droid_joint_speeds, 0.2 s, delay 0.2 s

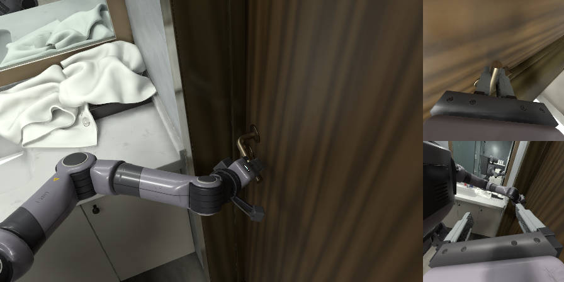R joints 31 24 -9 122 -71 77 -55, 349 -72 1131, -8 99 -7, 91 10 39, 94. L joints 61 51 -61 101 -162 83 -43, 598 384 983, 71 46 -53, -65 14 -75, 18. Torso joints 365. Camera 320 -160 1794, 21 62 -76, 92 -38 -6

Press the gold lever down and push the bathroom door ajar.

[-0.01, 0.00, 0.00, 0.00, 0.00, 0.00, -0.01, 0.00, 1.01, -0.10, -1.72, -0.09, 0.01, -0.04, 0.59, 1.00, 0.002]
